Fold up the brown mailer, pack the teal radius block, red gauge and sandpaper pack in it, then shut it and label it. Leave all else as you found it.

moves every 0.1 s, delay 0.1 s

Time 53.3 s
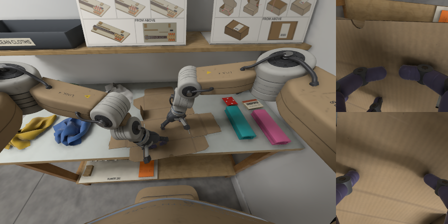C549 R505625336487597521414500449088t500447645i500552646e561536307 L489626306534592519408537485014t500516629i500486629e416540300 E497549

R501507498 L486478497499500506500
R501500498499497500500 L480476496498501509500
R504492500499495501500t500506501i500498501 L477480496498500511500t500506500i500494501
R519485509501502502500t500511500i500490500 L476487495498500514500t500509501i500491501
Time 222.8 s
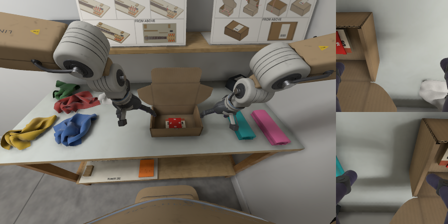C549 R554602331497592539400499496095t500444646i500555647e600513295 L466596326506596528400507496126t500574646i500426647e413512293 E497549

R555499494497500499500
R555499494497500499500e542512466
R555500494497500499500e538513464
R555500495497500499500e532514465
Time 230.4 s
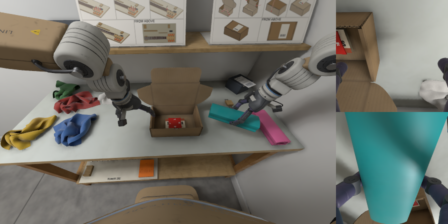C549 R569599329471595512462500407060t500459646i500536646e624521277 L465596326505596528400507496125t500571646i500430647e413512293 E497549

R450499506500490500500
R450498507500491500500
R450498507500491500500e462494527
R451499506500491501500e460495524
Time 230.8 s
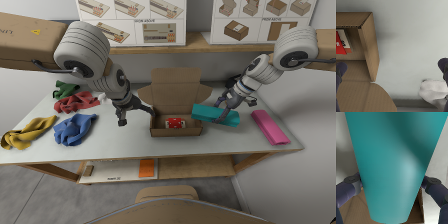C549 R549600332470595507476499403060t500459646i500536646e611519289 L465596326505596528400507496125t500571646i500430647e413512293 E497549

R452499506501491501500
R451499506501491500500
R450498507501491500500
R450498507500491501500
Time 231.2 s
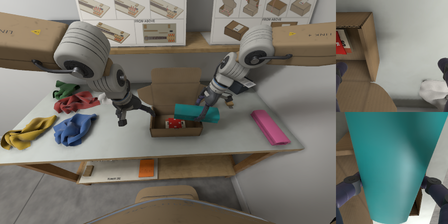C549 R528600335469595503490499401060t500459646i500536646e594517298 L466596326505596528400507496125t500571646i500430647e413512293 E497549

R451499506501491501500
R453499506501491500500
R470498503
R489498500
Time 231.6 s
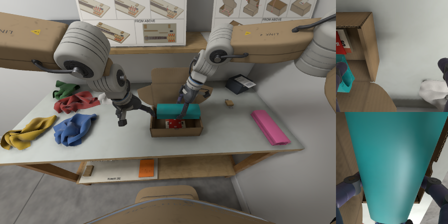C549 R509600338469595498503499400060t500459646i500536646e575518304 L466596326506596528400507496124t500571646i500431647e414512293 E497549

R500498499501500501500
Lt500494500i500502499
hold
Lt500495500i500502499
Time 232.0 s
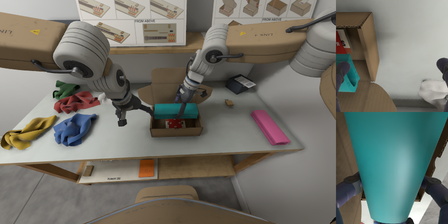C549 R508600338469595499503500400060t500459646i500536646e572518304 L466596326506596528400507496117t500567646i500434647e413512293 E497549

Lt500497500i500504499
Lt500497500i500504500
Li500505500
Lt500497500i500505500
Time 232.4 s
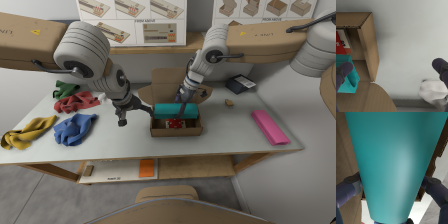C549 R508600338469595499503500400060t500459646i500536646e572518304 L466596326506596528400507496107t500563646i500439647e414512293 E497549

Lt500497500i500505500
Lt500497500i500505500
Lt500497500i500505500
Lt500497500i500505500
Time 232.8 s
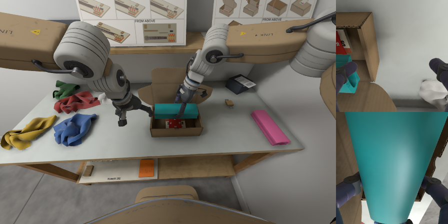C549 R508600338469595499503500400060t500459646i500536646e572518304 L466596326506596528400507496098t500559646i500445647e414512293 E497549

Lt500497500i500505500
Lt500496500i500505500
Lt500496500i500505500
Lt500496500i500505500
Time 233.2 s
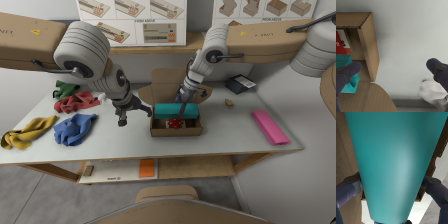C549 R508600338469595499503500400060t500459646i500536646e572518304 L466596326506596528400507496087t500554646i500451646e414512293 E497549

Lt500496500i500505500
Lt500496500i500505500
Lt500496500i500505500
Lt500496500i500505500
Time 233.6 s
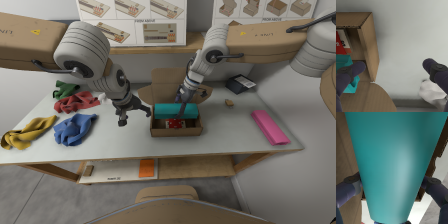C549 R508600338469595499503500400060t500459646i500536646e572518304 L466596326506596528400507496077t500549646i500456646e414512293 E497549

Lt500496500i500505500
Lt500497500i500505500
Lt500496500i500505500
Lt500495500i500505500
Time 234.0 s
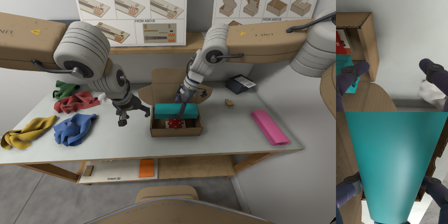C549 R508600338469595499503500400060t500459646i500536646e572518304 L466596326506596528400507496067t500545646i500462646e414512293 E497549

Lt500495500i500505500
Lt500495500i500505500
Lt500495500i500505500
Lt500495500i500505500
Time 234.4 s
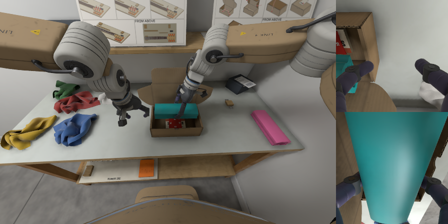C549 R508600338469595499503500400060t500459646i500536646e572518304 L466596326506596528400507496055t500539646i500468647e414512293 E497549

Lt500495500i500505500
Lt500495500i500505500
Lt500495500i500505500
Lt500495500i500505500
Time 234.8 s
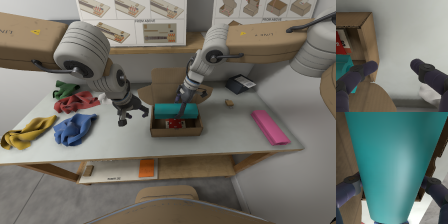C549 R508600338469595499503500400060t500459646i500536646e572518304 L466596326506596528400507496043t500532646i500473647e414512293 E497549

Lt500495500i500505500
Lt500495500i500505500
Lt500495500i500505500
Lt500495500i500505500
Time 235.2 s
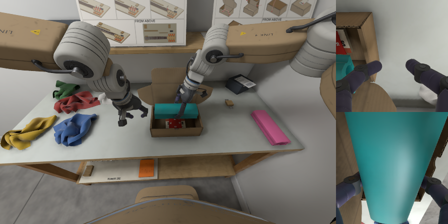C549 R508600338469595499503500400060t500459646i500536646e572518304 L466596326506596528400507496030t500526646i500479647e414512293 E497549

Lt500495500i500505500
Lt500495500i500505500
Lt500495500i500505500
Lt500495500i500505500
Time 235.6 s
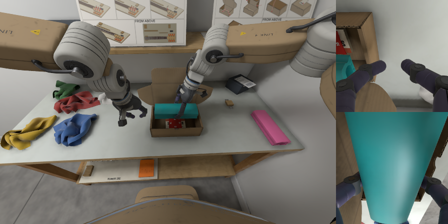C549 R508600338469595499503500400060t500459646i500536646e572518304 L466596326506596528400507496018t500520646i500485647e414512293 E497549

Lt500495500i500504500
Lt500495500
Lt500495500
Lt500497499i500505498
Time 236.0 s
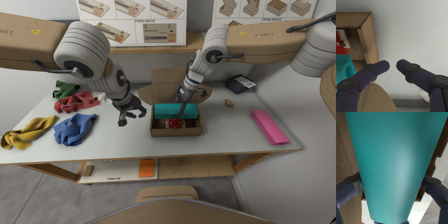C549 R508600338469595499503500400060t500459646i500536646e572518304 L466596326506596528400507496008t500513646i500489647e414512293 E497549

Lt500499500i500501500
Lt500499500
Li500498501
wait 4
R501499498
hold
